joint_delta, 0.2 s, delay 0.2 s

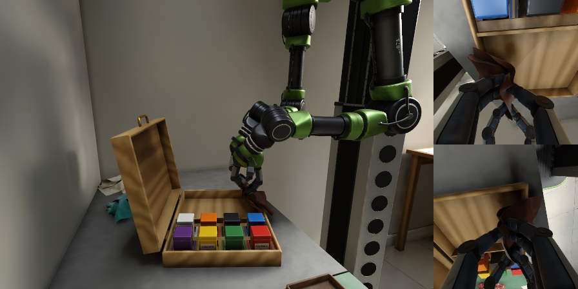R joints -50 -5 102 -29 -68 -114, 373 82 106, 0 20 -98, -99 12 2, 0, tips 0 -7 144, 12 8 146, -12 6 146. L joints 4 -22 116 -153 57 -19, 379 162 106, -3 -26 -96, 97 -23 3, 0, tips 0 6 144, 12 -7 146, -12 -8 146. Torso joints 757. Base. Camera 530 827 399, -8 -97 -22, -100 9 0

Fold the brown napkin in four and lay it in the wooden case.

R540529456528526464500t500505498i500497498m500495498 L498548449503509506500t500496499i500503499m500505498 B500500500
